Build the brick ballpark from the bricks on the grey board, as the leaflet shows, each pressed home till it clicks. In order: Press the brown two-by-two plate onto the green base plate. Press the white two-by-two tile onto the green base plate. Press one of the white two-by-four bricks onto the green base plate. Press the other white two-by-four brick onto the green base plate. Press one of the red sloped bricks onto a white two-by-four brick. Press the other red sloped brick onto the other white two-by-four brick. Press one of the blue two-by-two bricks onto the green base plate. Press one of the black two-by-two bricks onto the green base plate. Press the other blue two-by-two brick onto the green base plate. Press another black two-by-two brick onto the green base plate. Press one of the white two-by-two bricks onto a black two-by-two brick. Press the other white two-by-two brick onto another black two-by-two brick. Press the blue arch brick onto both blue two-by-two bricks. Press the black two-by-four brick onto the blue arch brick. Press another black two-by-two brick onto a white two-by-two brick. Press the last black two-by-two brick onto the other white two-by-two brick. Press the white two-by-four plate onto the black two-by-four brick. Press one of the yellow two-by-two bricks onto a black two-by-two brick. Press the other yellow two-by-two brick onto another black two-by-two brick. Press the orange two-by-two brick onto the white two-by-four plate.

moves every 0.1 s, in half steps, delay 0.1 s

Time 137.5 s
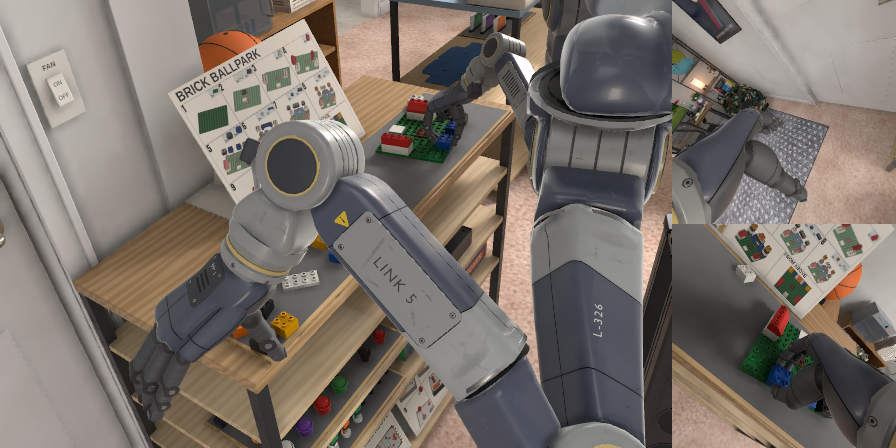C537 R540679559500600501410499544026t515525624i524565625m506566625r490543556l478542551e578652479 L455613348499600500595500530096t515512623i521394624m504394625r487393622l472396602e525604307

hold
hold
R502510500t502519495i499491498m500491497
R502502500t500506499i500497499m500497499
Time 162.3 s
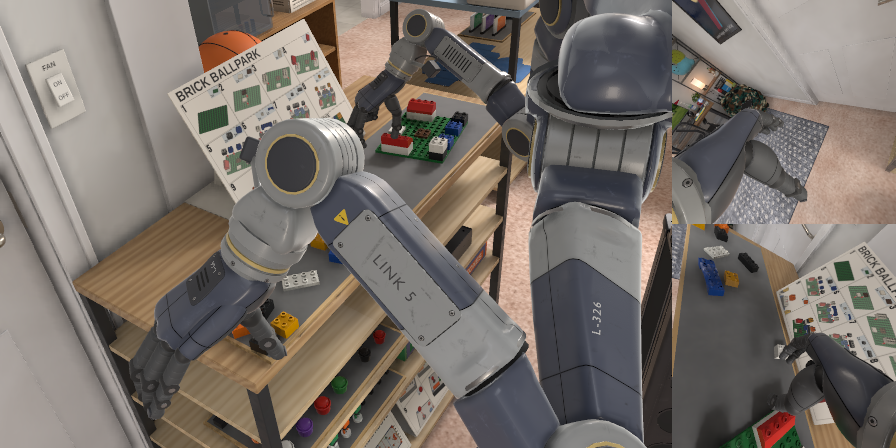C537 R501666543501600500405501469057t515511624i523582625m506583626r490540566l479539560e574646504 L455613349499600500595500530096t515512623i521394624m504394625r487393622l472396602e525604307

R449506493500464500500
R447506491500462500500
R447510491498462502500
R451514492498464502500
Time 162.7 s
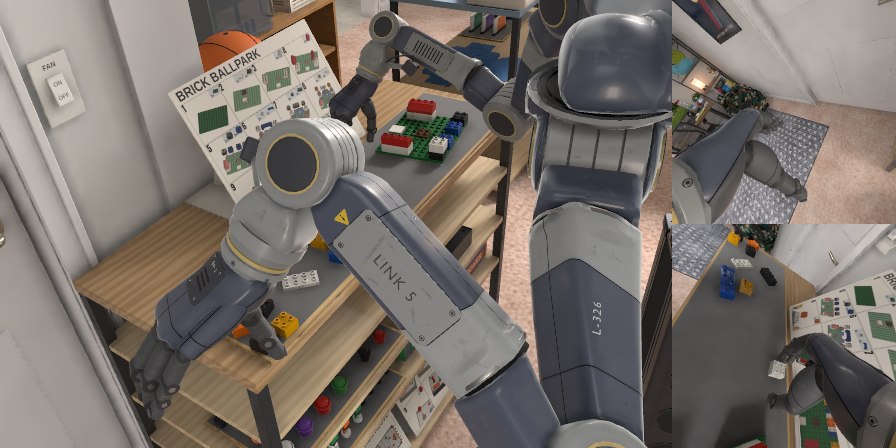C537 R489667542501600500418501443057t515511624i523582625m506583626r490540566l479539560e566640514 L455613349499600500595500530096t515512623i521394624m504394625r487393622l472396602e525604307

R462520494500472502500
R479524497500484502500
R493520497500494500500
hold
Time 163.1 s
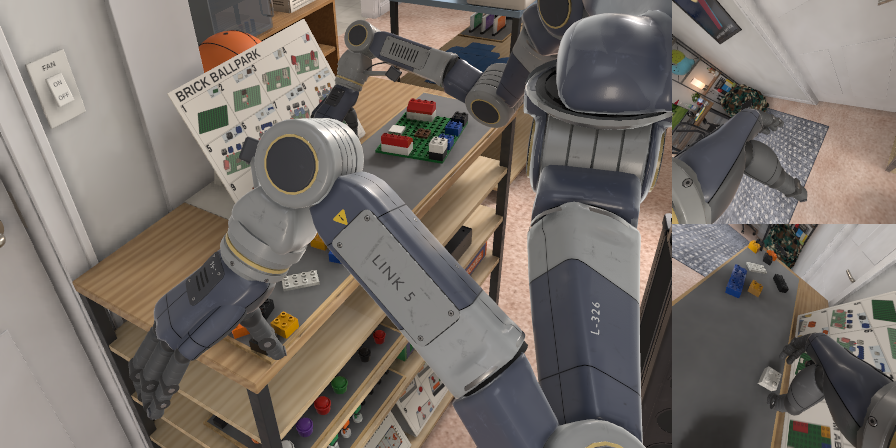C537 R482672541500600500429500430057t515511624i523582625m506583626r490540566l479539560e559635519 L455613349500600500595500530096t515512623i521394624m504394625r487393622l472396602e525604307

hold
hold
R502500500
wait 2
R502498498
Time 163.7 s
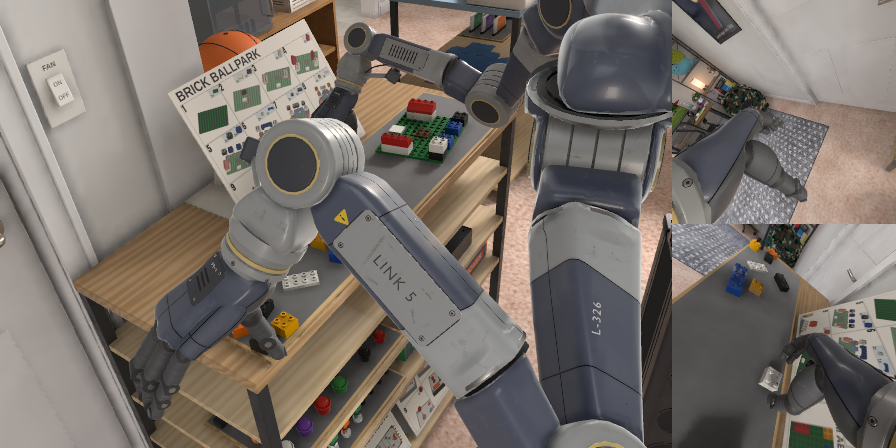C537 R482673541500600500429500430057t515511624i523582625m506583626r490540566l479539560e559635519 L455613349500600500595500530096t515512623i521394624m504394625r487393622l472396602e525604307

hold
hold
hold
R502510500t500506500i500495500m500495500
R502522500502500502500
